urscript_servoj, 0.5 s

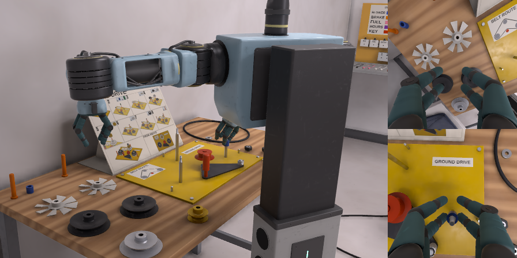R joints 88 39 -118 111 54 -46 145, 473 -85 85, 35 23 -91, 55 -84 -1, 15, tips 19 -16 131, 19 16 131, -19 16 131, -19 -16 131. L joints 92 110 -97 125 -94 86 -75, 305 451 201, 0 0 -100, 0 -100 0, 33, tips 19 25 131, 19 -25 132, -19 -25 132, -19 24 132. Torso joints 781. Base. Camera -880 662 608, 87 -40 -30, -41 -91 2
servoj([1.5403, 0.6839, -2.0680, 1.9337, 0.9500, -0.8040, 2.5387]) # right
rq_move(220) # right
set_thumb([0.019, -0.016, 0.131]) # right
set_index([0.019, 0.016, 0.131]) # right
set_middle([-0.019, 0.016, 0.131]) # right
set_ring([-0.019, -0.016, 0.131]) # right
servoj([1.6072, 1.9201, -1.6941, 2.1872, -1.6336, 1.5051, -1.3004]) # left
rq_move(179) # left
set_thumb([0.019, 0.025, 0.131]) # left
set_index([0.019, -0.025, 0.132]) # left
set_middle([-0.019, -0.025, 0.132]) # left
set_ring([-0.019, 0.024, 0.132]) # left
set_torso([0.781])
set_base([0.000, 0.000, 0.0000])

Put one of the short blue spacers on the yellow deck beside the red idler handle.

servoj([1.4019, 0.6374, -2.0701, 1.8204, 0.8265, -0.7433, 2.5732]) # right
rq_move(219) # right
set_middle([-0.019, 0.004, 0.127]) # right
set_ring([-0.019, -0.004, 0.126]) # right
servoj([1.6056, 1.9204, -1.6971, 2.1872, -1.6354, 1.5013, -1.3004]) # left
rq_move(180) # left
set_index([0.019, -0.024, 0.131]) # left
set_middle([-0.019, -0.024, 0.131]) # left
set_ring([-0.019, 0.024, 0.131]) # left
set_torso([0.783])
set_base([0.000, 0.000, 0.0001])
